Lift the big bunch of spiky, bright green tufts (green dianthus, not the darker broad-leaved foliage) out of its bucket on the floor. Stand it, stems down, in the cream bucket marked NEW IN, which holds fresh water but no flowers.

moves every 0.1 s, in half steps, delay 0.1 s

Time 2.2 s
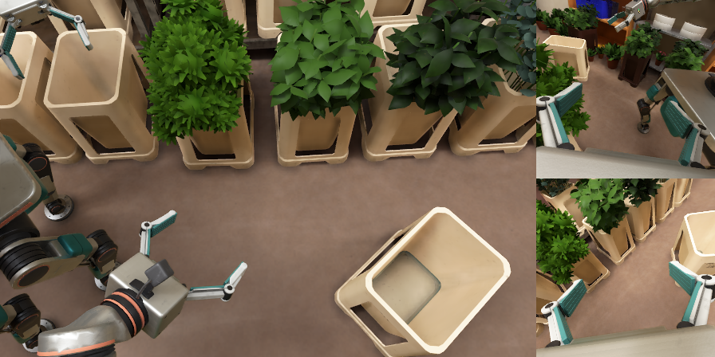C567 R466662288545560566581505441144e373596196 L379659386546536419413500451144e270661420

hold
Re511486495
Re526464488
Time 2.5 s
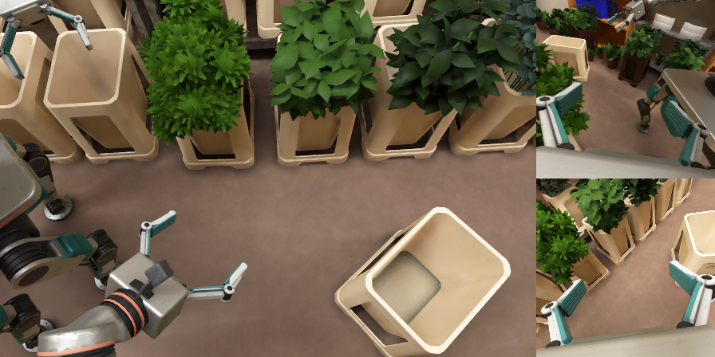C567 R466662288545560566581505441144e373596196 L379659386546536419413500451144e270661420

R500500500e541444482
Re549436482
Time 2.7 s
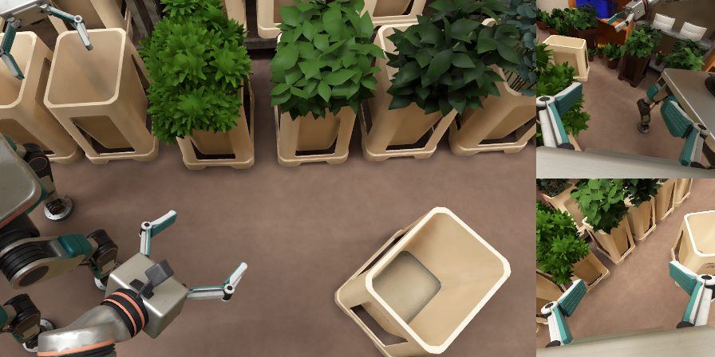C567 R466662288545560566581505441144e374594196 L379659386546536419413500451144e270661420

R500500500500500500475e554436485
R503504503501498498500 L495502503500498500500
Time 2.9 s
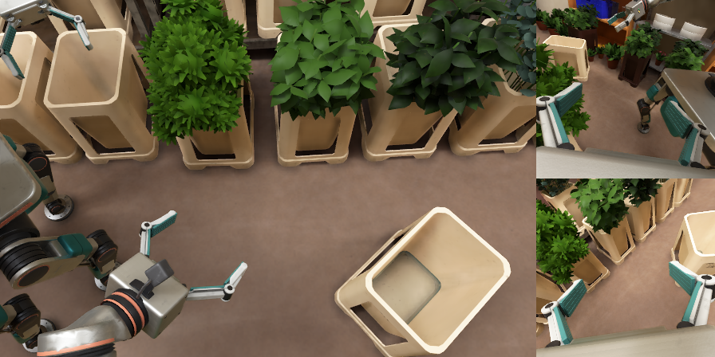C567 R466662288545560566581505441140e378589194 L379659386546536419413500451144e270661420

R509508510503496495500 L485502508500494500500
R516516523504490493500e542514496 L471504515500488502500
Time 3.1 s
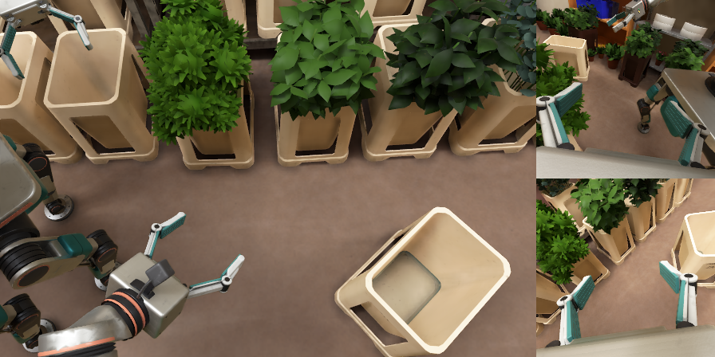C567 R467663288545560567581504442119e382585193 L378659386546536419413500451144e270661419

R525524535508484490500e546548502 L456506523500482502500
R534540549510478489500 L436508536502474501500
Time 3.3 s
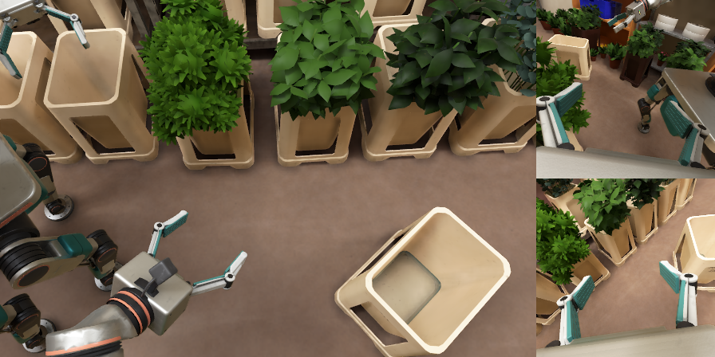C567 R468664290544558569583503444119e385585193 L376660388549536420415500448144e267660418

R540552566514474490500 L420510544503468503500
R538566583516470496500 L407512551503462503500e370448412
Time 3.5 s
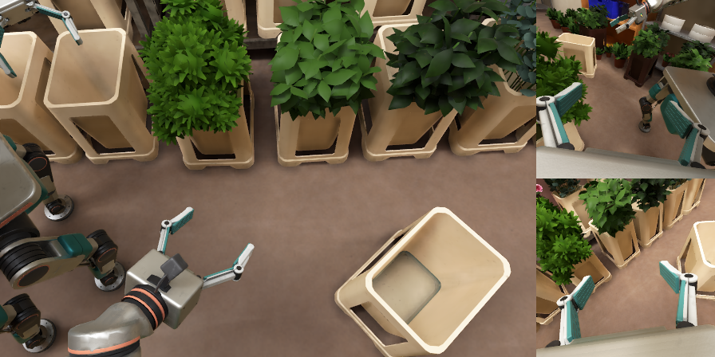C567 R471667294541555573586503449119e389591193 L371660390554537424419500442144e260658415

R533578597515470505500 L400512555503460503500e374440392
R519586605512474516500 L396514555503458503500e383432380
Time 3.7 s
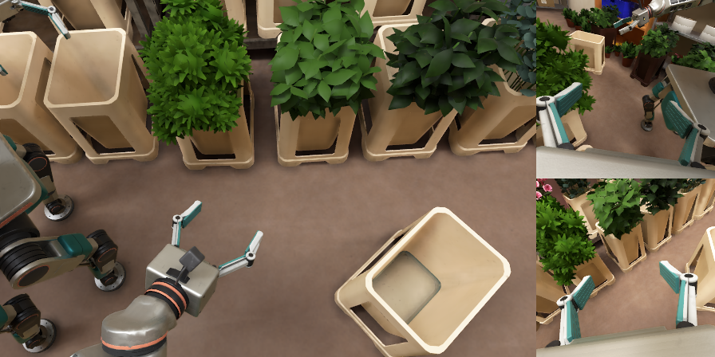C567 R474673300536551578590504456119e393602195 L363661395562538431425500433144e250655409

R504588606506480525500 L396514555503458503500e396426375
R490582595497488530500 L403514552503462503500e419430382
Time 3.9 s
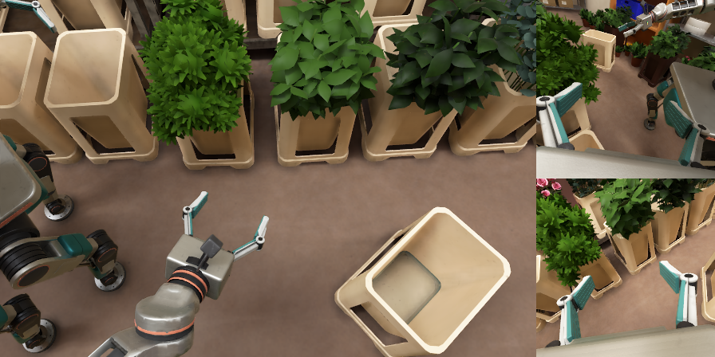C567 R475680309528549583593509463119e401612199 L355662399569539439434500425144e240650400

R478570579488494529500 L416512546503466503500
R471558567484498528500 L425510540503470503500
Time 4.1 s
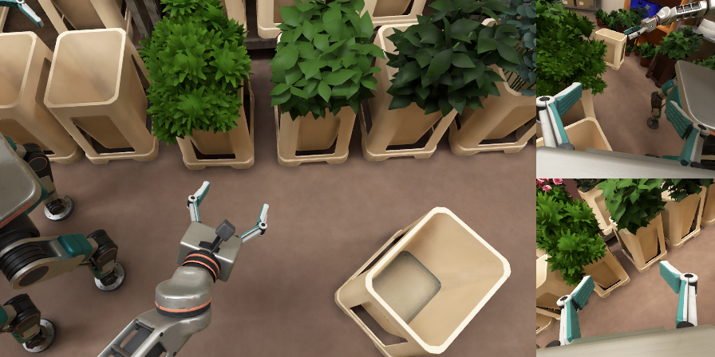C567 R475686317521551584593517466119e412616202 L348663403575540447442500419144e232644390

R463540560489498523500e691404551 L442508532500476502500
R469526542490502519500e684392567 L458506522500484502500
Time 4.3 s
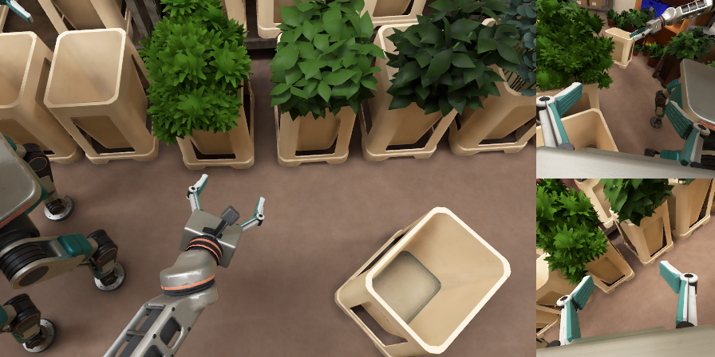C567 R471691324515556581591524467119e433608206 L341664407579541455450500413144e227637379

R478522520489504513500e652400569 L473504515500490502500
R485520506486506510500e611424560 L480502511500492502500
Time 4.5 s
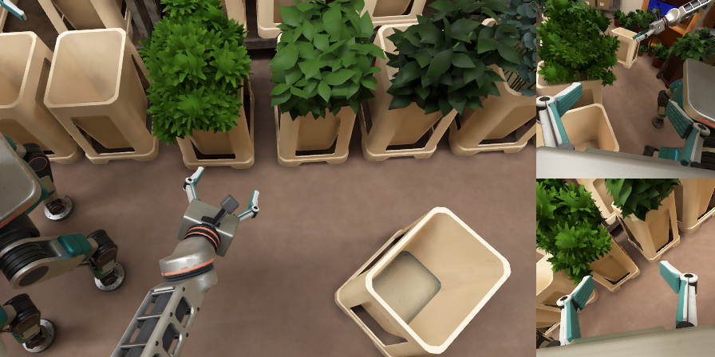C567 R469692327513558581590527466119e440604209 L339664408580541457453500412144e227636377

R488518501487506507500e570454545 L484502510500494500500
R486516503487506507500e542478531 L484502510500494500500
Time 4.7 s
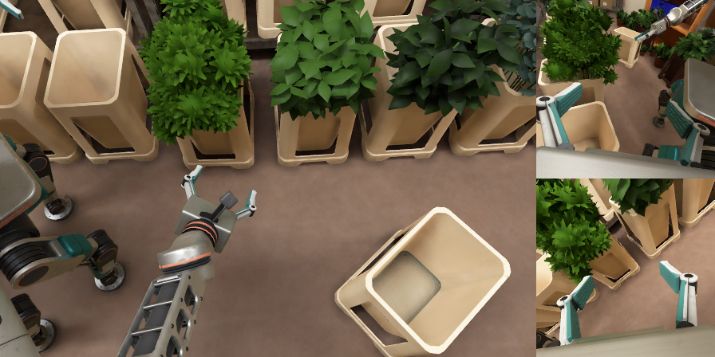C567 R468694328513561578589528463119e450598214 L337664409581542459455500411144e226635375

R483514508489504507500e526494523 L484502510500494500500
R482514512490504509500 L483502508500494500500
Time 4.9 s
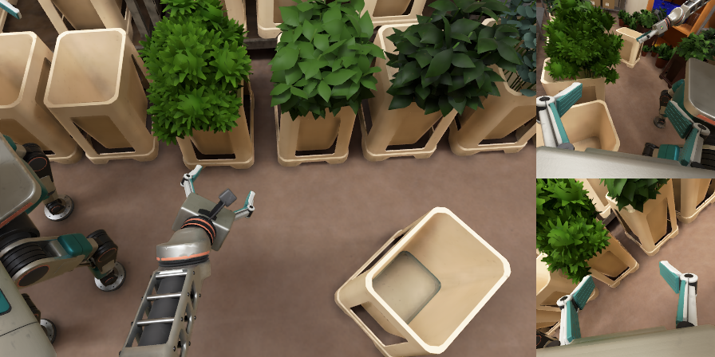C567 R467695328513563576588528461119e455595217 L336665410582542460456500410144e226634374

R477514516490504509500 L483502508500494502500
R468516522486506510500 L483504508500494502500
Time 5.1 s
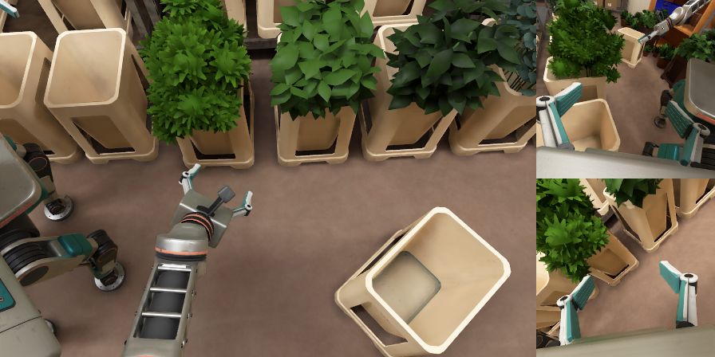C567 R466696329513565574587529459119e456595218 L335665410582542461458500409144e225634373

R457516527482508512500 L483502508500492502500
R449518528478510513500 L484502510500492500500
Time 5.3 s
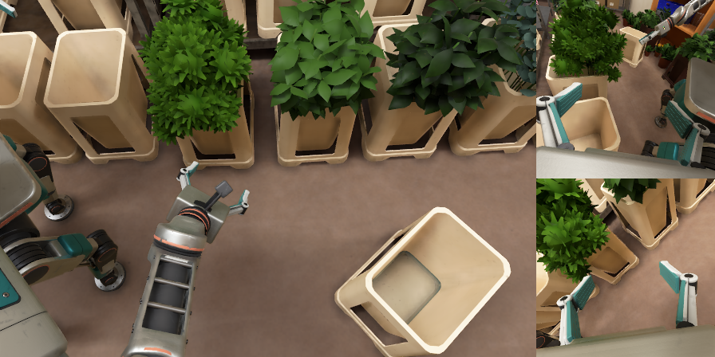C567 R464697331513568572585530457119e457597220 L333665411583542463459500409144e225633371

R438518531474514512500 L487502507
R419518538468518514500
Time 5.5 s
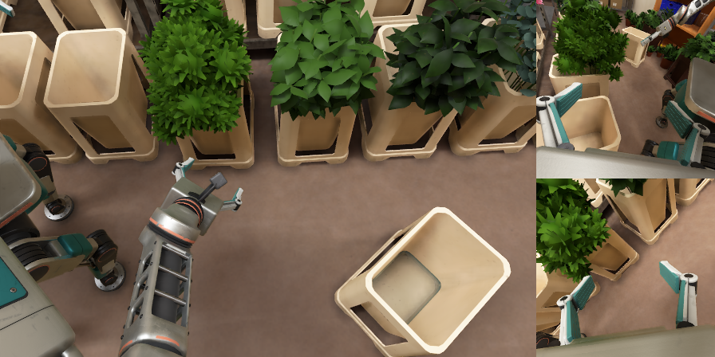C567 R460699333513572568583530452119e458599222 L332665412583542465461500408144e225632370

R399514542462520513500 L495502503500498500500
R385508546458522512500e503626582 L498500500
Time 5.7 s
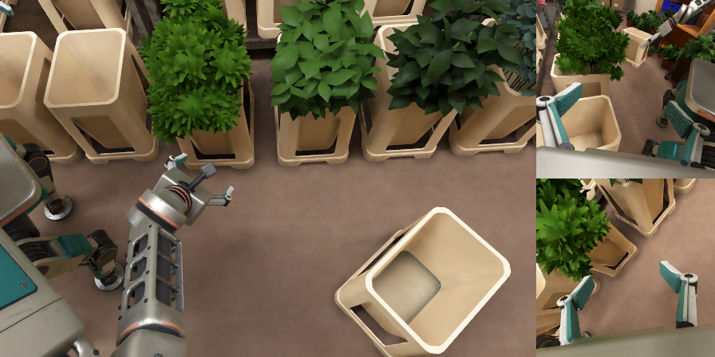C567 R452700338514580559578528444119e459608227 L331665412584542465462500408144e225631369

R379500543457522508500e505634610
R375492544458520506500e509632644 L500500500
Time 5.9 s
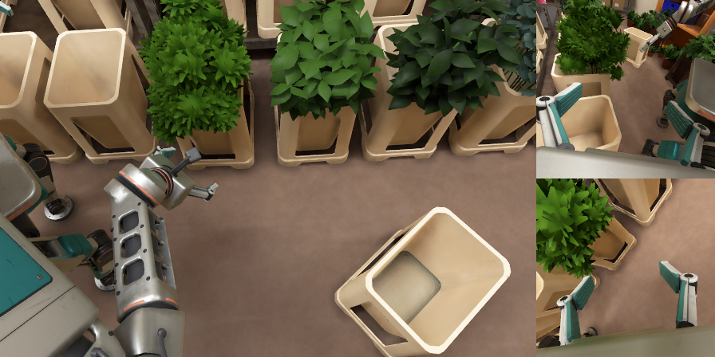C567 R444701341514585551574525438119e459614230 L331665412584542466462500407144e225631368

R374486548460520503500e499636669
R373484555465518498500e472642685
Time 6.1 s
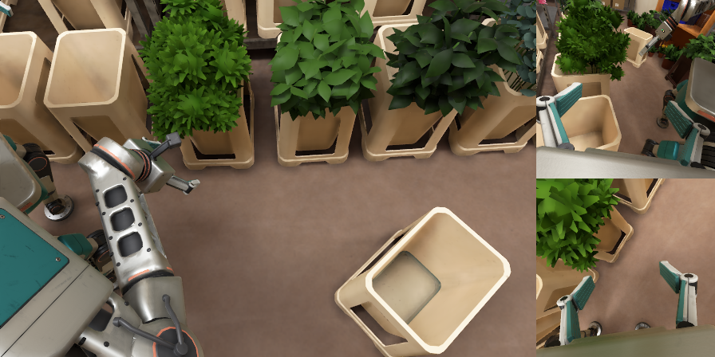C567 R434701344515590540570519431119e460624239 L331665412584542466462500407144e225631368

R375484562470520495500
R385492570479522491500
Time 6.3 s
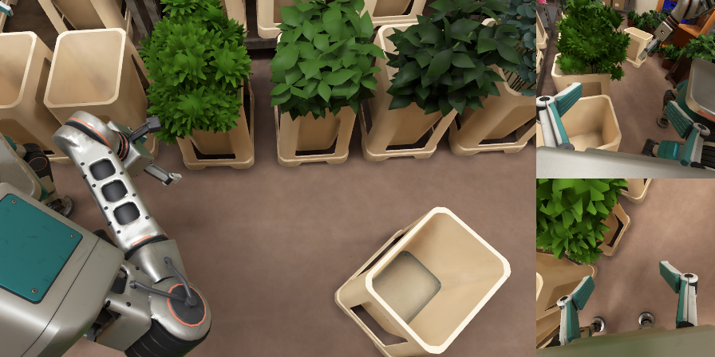C567 R424699348516594530566512426119e459635253 L331665412584542466462500407144e225631368

R400502579486524485500
R419518585495528479500
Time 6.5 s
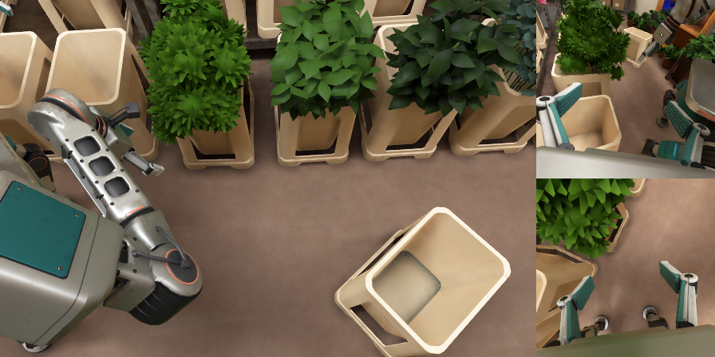C567 R415699354520595523562506422119e453647267 L331665412584542466462500407144e225631368

R439532588502532473500
R459546588509534467500
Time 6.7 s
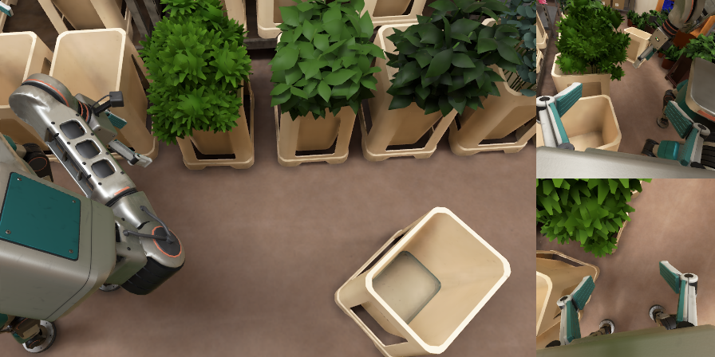C567 R409701360527594520556501417119e443656279 L331665412584542466462500407144e225631368

R477556586513536466500
R492558578515534466500
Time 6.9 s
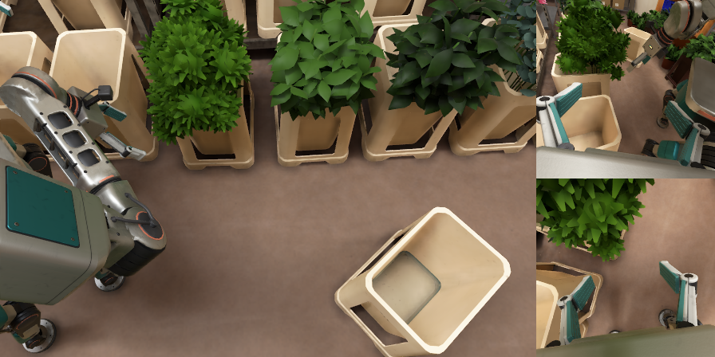C567 R406704368537591518548498412119e433661288 L331665412584542466462500407144e225631368

R500558568515532468500e443508573
R505552556514526472500e462500565
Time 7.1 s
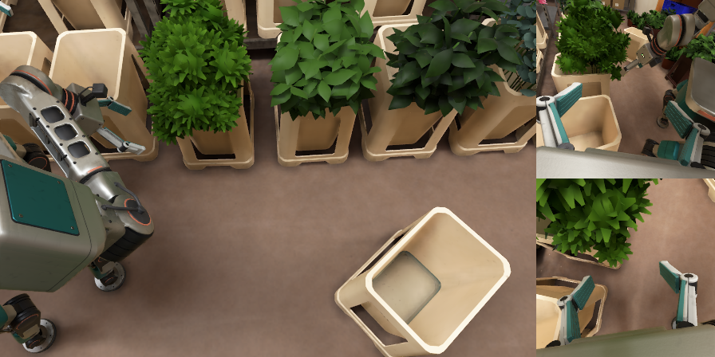C567 R405709374547587517539497408119e426664294 L331665412584542466462500407144e225631368

R509546545513522478500e478494556
R509536531509516486500e487494542
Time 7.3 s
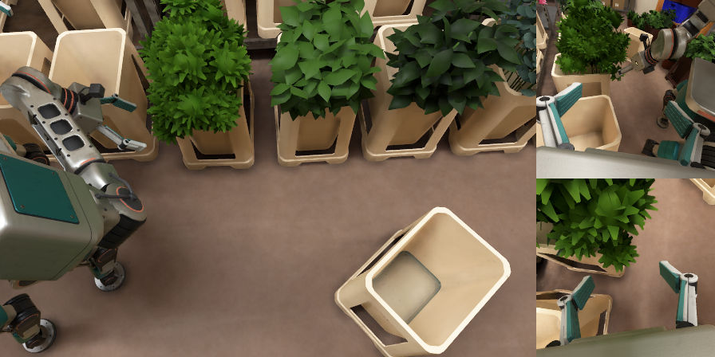C567 R405713378555582516531498405119e421664300 L331665412584542466462500407144e225631368

R507524521508510490500
hold
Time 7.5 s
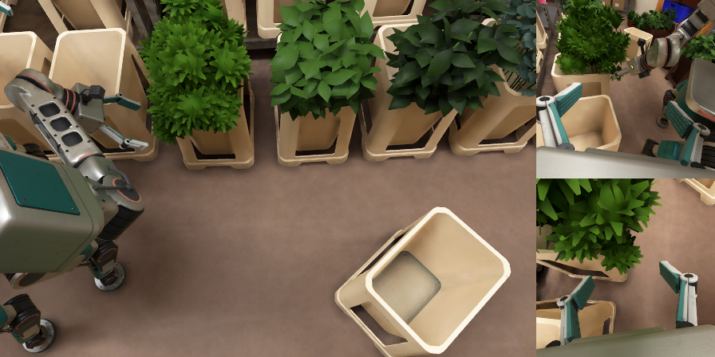C567 R406716381560579516526499403119e420663305 L331665412584542466462500407144e225631368

hold
R500502502
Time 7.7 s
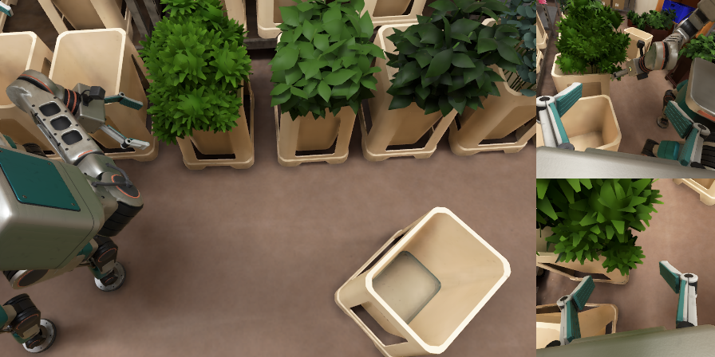C567 R406717382561578516526500403119e419663306 L331665412584542466462500407144e225631368

R500500502500500500500
hold
hold
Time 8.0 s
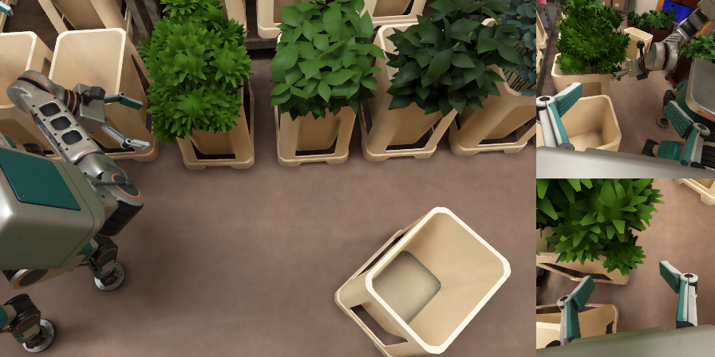C567 R406717382561578516526500403119e420663306 L331665412584542466462500407144e225631368

R506506501500498498500
R513512501501498496500
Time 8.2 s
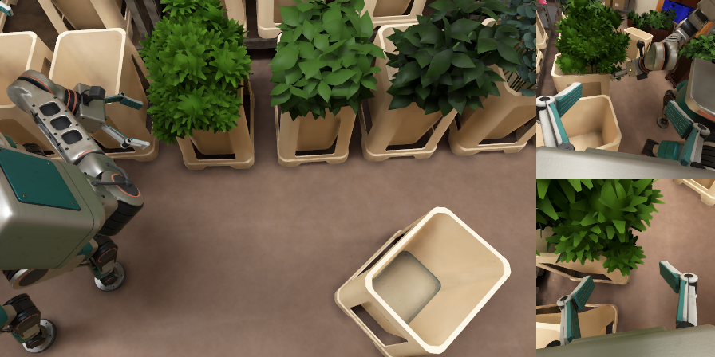C567 R406717382561578516525500403119e419663306 L331665412584542466462500407144e225631368

R526524504502494491500
R537532508503492487500
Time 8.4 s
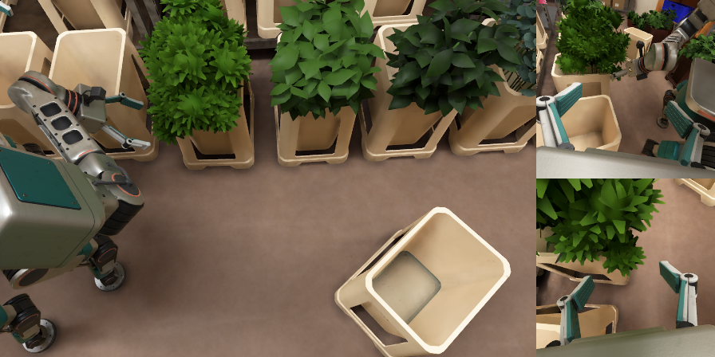C567 R407718382561577516526500403119e420663306 L331665412584542466462500407144e225631368

R545538508505490485500
R547536509505490485500
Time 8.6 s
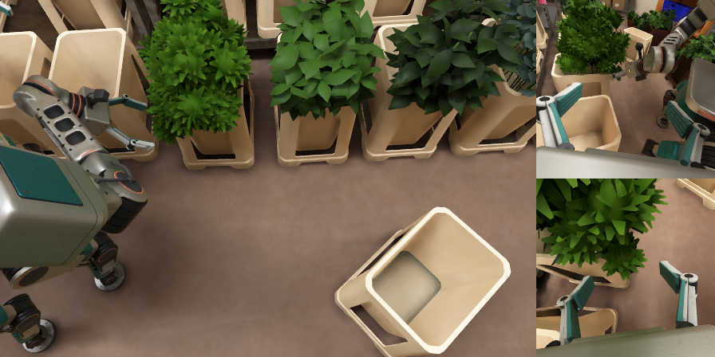C567 R409720383563575518528500404119e422662307 L331665412584542466462500407144e225631368

R546532512507490484500
R544526512507492484500
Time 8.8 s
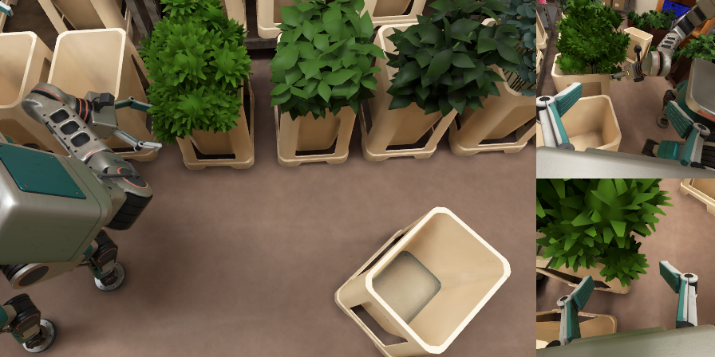C567 R413723383566572521530500405119e425661308 L331665412584542466462500407144e225631368

R542522513507492484500
R538516512505494486500e518488516
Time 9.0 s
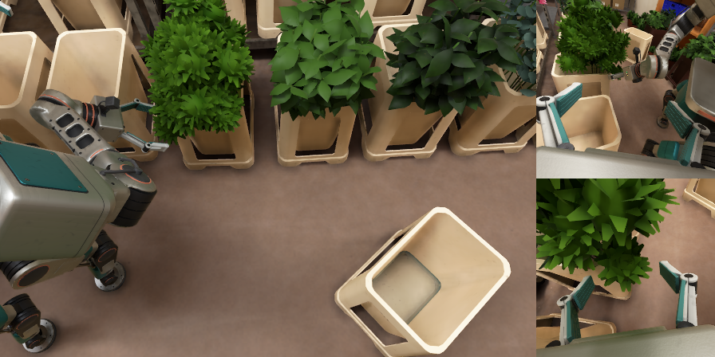C567 R416726384569568524533500405119e427660309 L331665412584542466462500407144e225631368

R529512510504494489500
R522510507502496491500
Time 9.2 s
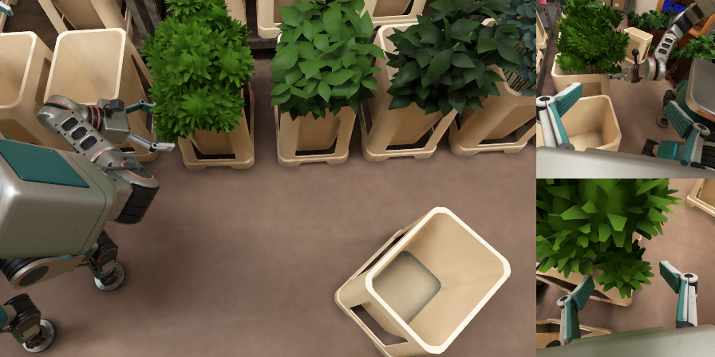C567 R419727385571565526535500406119e428659310 L331665412584542466462500407144e225631368

R522508505
hold
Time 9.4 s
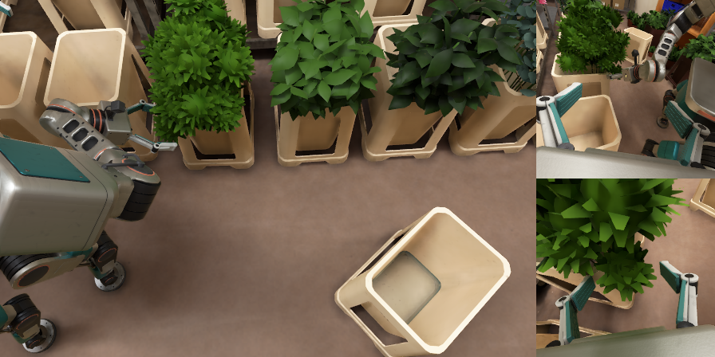C567 R420727386572563529537500407120e429658311 L331665412584542466462500407144e225631368

hold
hold
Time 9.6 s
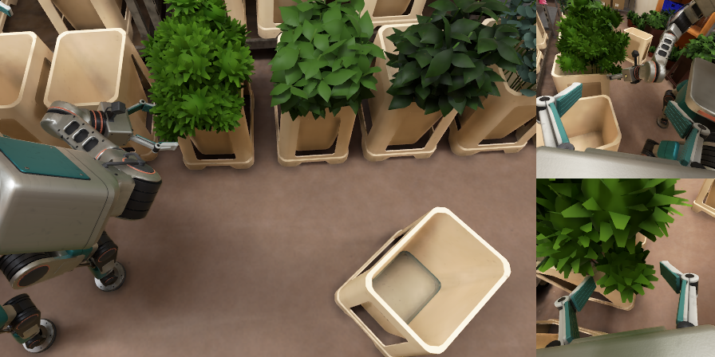C567 R420728386572562531538501408120e430658311 L331665412584542466462500407144e225631368

R516504498498506499460
R516504498498506499460
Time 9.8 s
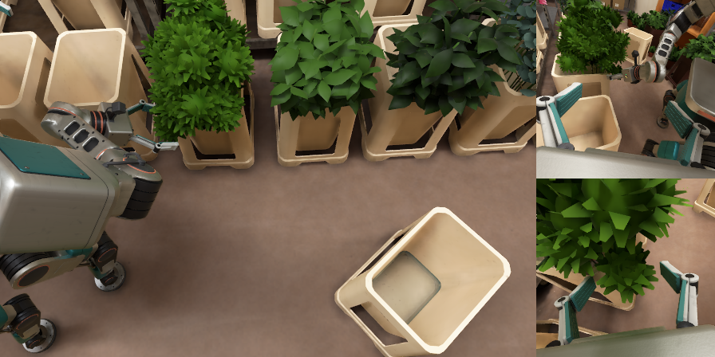C567 R420728386572562531539501408120e430658311 L331665412584542466462500407144e225631368

R516504498498508499460
R520506497498508499461
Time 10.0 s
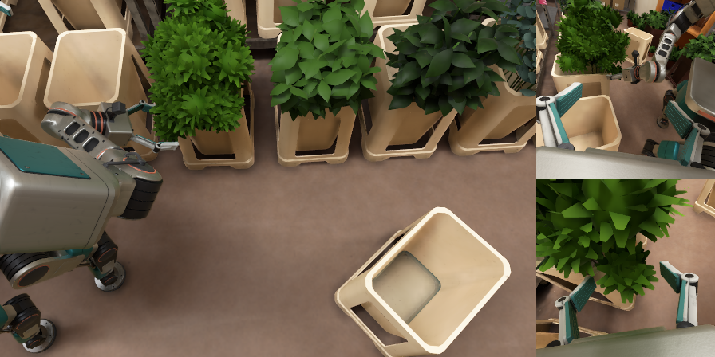C567 R420727387572562532539501408115e430658311 L331665412584542466462500407144e225631368

R521506503
hold
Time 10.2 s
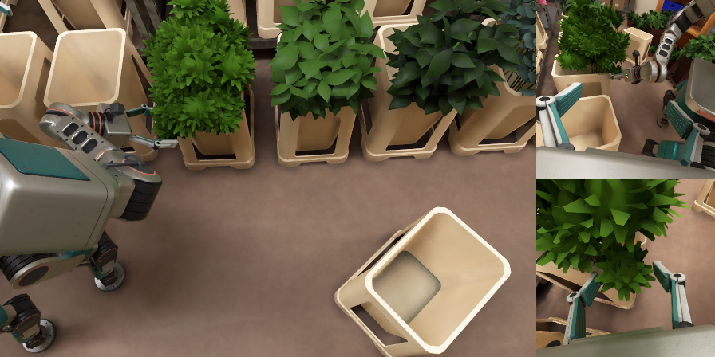C567 R420727385572562531539501408097e430658310 L331665412584542466462500407144e225631368

hold
hold
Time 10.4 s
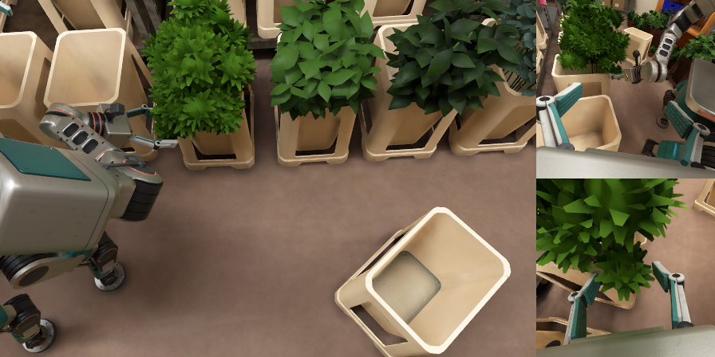C567 R420727385572562532539501408096e430658310 L331665412584542466462500407144e225631368

hold
hold
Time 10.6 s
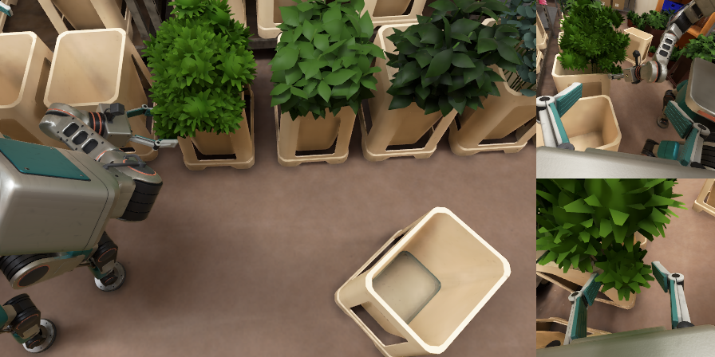C567 R420727385572562531539501408095e430658310 L331665412584542466462500407144e225631368

R520502506
R517496504
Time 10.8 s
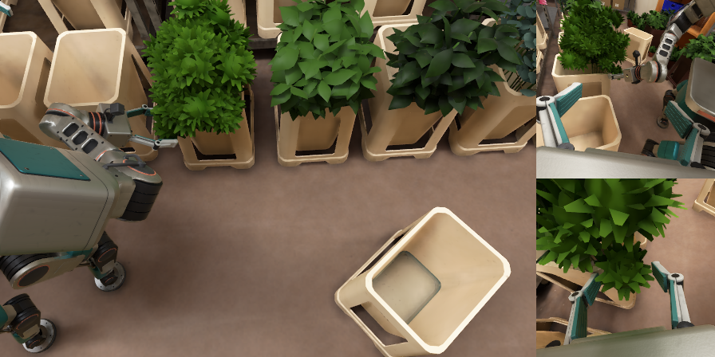C567 R420727385572562531539502408095e430658310 L331665412584542466462500407144e225631368

R511486504496508499500
R504472501496508501500
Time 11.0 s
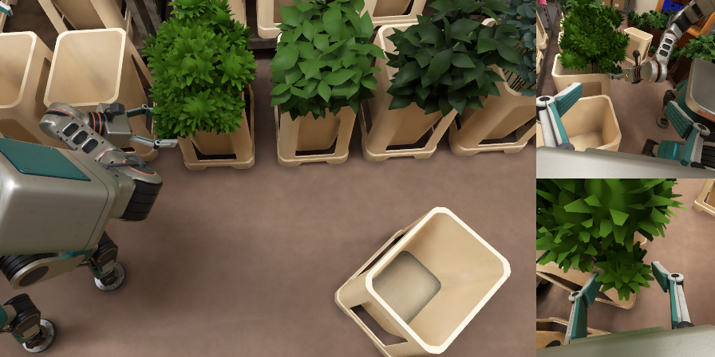C567 R420727385572562531539501408094e430658310 L331665412584542466462500407144e225631368

R494454501499508504500
R485434499501508506500
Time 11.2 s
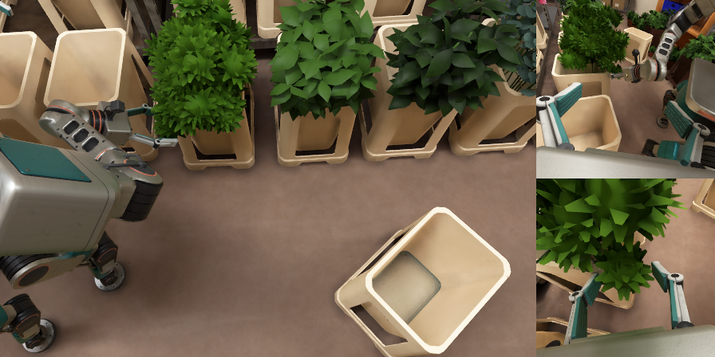C567 R420726385571564529539499408094e430658310 L331665412584542466462500407144e225631368

R483420496504506507500e495508479
R479414489e500510473
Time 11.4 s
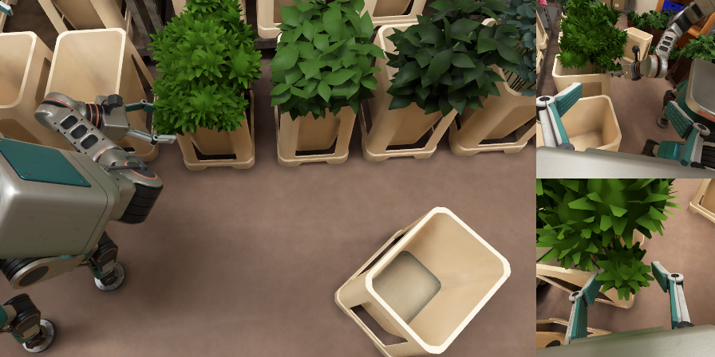C567 R420721386571565528537500407094e430658309 L331665412584542466462500407144e225631368

R485398489501498504500e499510469
R492392485504494499500e502508465
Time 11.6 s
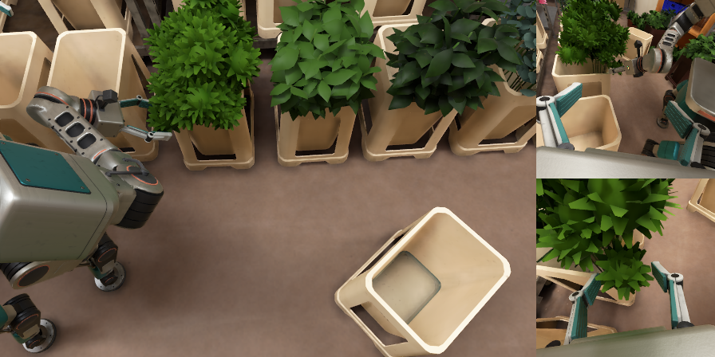C567 R418716385570566528536501407094e430659307 L331665412584542466462500407144e225631368

R504388483509490494500
R511384477512488489500
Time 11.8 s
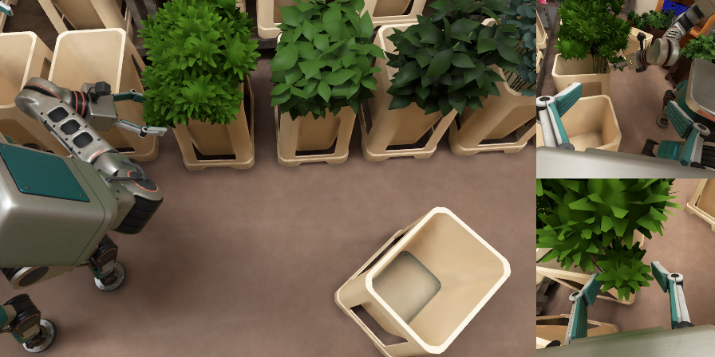C567 R417708384569567528537501407094e430660305 L331665412584542466462500407144e225631368

R519390475512486483500
R523394474515486478500
